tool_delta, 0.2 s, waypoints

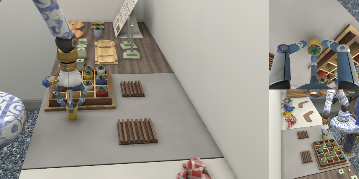R -227 579 1039, 0 100 0, -16 0 99, 50, tips 0 -33 146, 28 16 146, -29 16 146. Base. Camera 639, 1 44 90, 100 -2 0

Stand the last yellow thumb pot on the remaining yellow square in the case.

R500500500500500500493t500504500i496498500m504498500
